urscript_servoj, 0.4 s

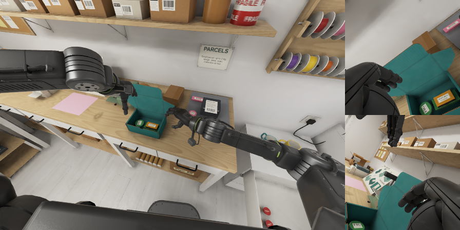R joints 52 41 -75 122 16 -27 60, 458 50 1065, 23 61 -76, 59 53 61, 47, tips 12 9 105, 18 69 106, 3 69 106, -11 69 102, -23 71 92. L joints 138 61 -123 136 76 -70 76, 436 198 1186, 0 0 -100, -100 0 0, 81, tips 13 10 103, 18 -89 104, 3 -90 105, -11 -90 102, -24 -88 86. Torso joints 815. Base. Head 6 49. Camera 131 8 1483, 65 6 -75, 10 -100 0
servoj([0.9048, 0.7235, -1.3050, 2.1303, 0.2728, -0.4656, 1.0550]) # right
rq_move(105) # right
set_thumb([0.012, 0.009, 0.105]) # right
set_index([0.018, 0.069, 0.106]) # right
set_middle([0.003, 0.069, 0.106]) # right
set_ring([-0.011, 0.069, 0.102]) # right
set_little([-0.023, 0.071, 0.092]) # right
servoj([2.4032, 1.0611, -2.1450, 2.3658, 1.3338, -1.2198, 1.3212]) # left
rq_move(0) # left
set_thumb([0.013, 0.010, 0.103]) # left
set_index([0.018, -0.089, 0.104]) # left
set_middle([0.003, -0.090, 0.105]) # left
set_ring([-0.011, -0.090, 0.102]) # left
set_little([-0.024, -0.088, 0.086]) # left
set_torso([0.815])
set_base([0.000, 0.000, 0.0000])
set_head([0.0980, 0.8506])

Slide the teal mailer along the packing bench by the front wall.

servoj([0.7263, 0.7538, -1.0531, 2.2514, 0.3839, -1.0672, 1.5209]) # right
rq_move(104) # right
set_little([-0.024, 0.071, 0.091]) # right
set_base([0.000, 0.000, -0.0003])
set_head([0.0970, 0.8500])
